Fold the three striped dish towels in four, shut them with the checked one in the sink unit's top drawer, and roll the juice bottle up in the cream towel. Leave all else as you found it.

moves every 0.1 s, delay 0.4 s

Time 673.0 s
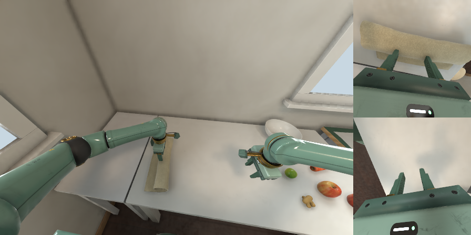C542 R576629305502599515498486599040e626548253 L476649339500600500490500400068e416582301 E508542

L493503500
L494503500
L494503500
hold
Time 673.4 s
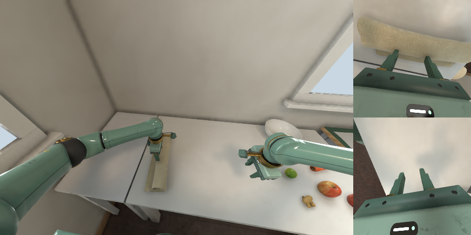C542 R576629305502599515498486599040e627548253 L472650340500600500490500400068e413582300 E508542

hold
hold
hold
L500501500
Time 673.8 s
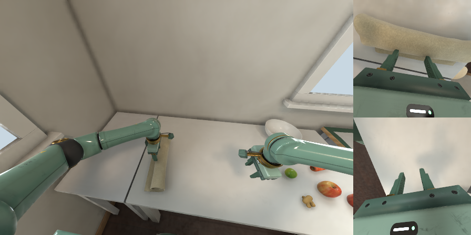C542 R576629305502599515498486599040e626548253 L469650340500600501491501400068e411582299 E508542

L499497500
L498492500499499500500
L501486500
L507483499
L516486498
L524493498
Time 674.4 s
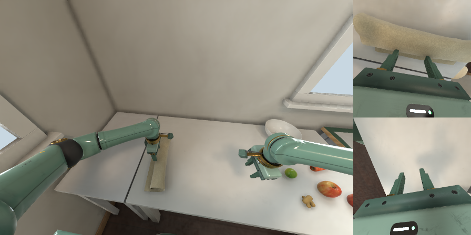C542 R576629305502599515498486599040e626548253 L469650340500600500490500400068e410582299 E508542

L530499498
L530503496
L520507497
L508510499
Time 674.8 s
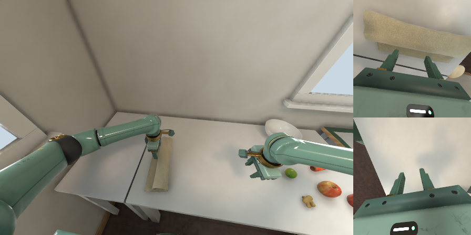C542 R576629305502599515498486599040e627548253 L472644340500600500491500400068e411579301 E508542

L500510500
L498507499
L498504500
L499503500
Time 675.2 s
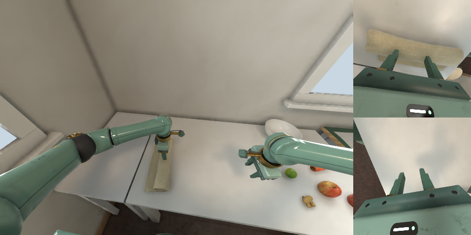C542 R575629305502599514498486599040e626548253 L483645339500600499491499400068e420581303 E508542

L497501500
L495500500
L493499500
L492499500
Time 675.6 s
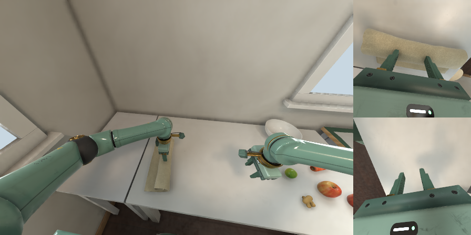C542 R575629305502599515498486599040e626548253 L483649339500600500491500400068e421582303 E508542

L492499500
L492498500
L491498500
L490499501
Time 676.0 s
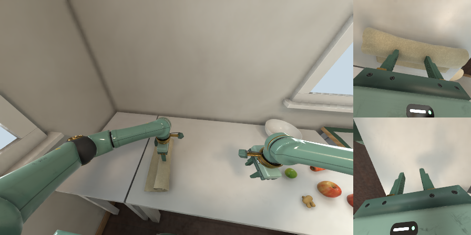C542 R576629305502599515498486599040e626548253 L482649339500600500491500400068e420582302 E508542

L490499501
L489499500
L489500500
L489500500
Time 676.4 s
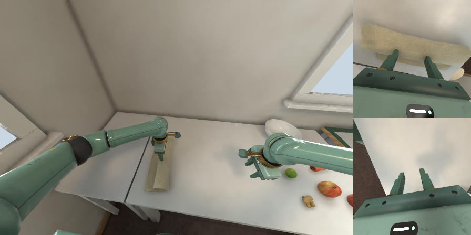C542 R576629305502599514498486599040e626548253 L477648339500600500491500400068e416582302 E508542

L489500501
L489500501
L489499500
L488499500
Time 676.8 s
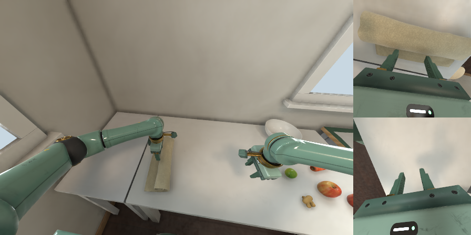C542 R576629305502599514498486599040e626548253 L474648339500600500491500400068e413581301 E508542

L489500501
L489500501
L489500501
L490500500
